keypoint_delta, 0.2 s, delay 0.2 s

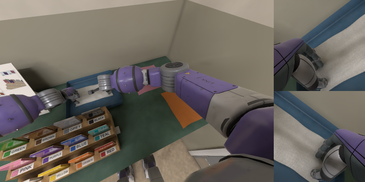R -198 512 367, -2 100 3, -38 -3 92, 29, tips 15 24 125, 21 67 125, 4 68 125, -12 68 122. L -383 513 295, -2 100 4, 39 4 -92, 28, tips 15 -25 124, 21 -67 125, 4 -67 125, -13 -68 122. Base. Head -15 55. Camera 541, 0 82 57, 100 0 0

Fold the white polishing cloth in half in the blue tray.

R502500494497499506503499493t500503500i500498500m500497500r500499500 L502500494498499508505500492t501492498i500506499m500504499r500501500 E501500
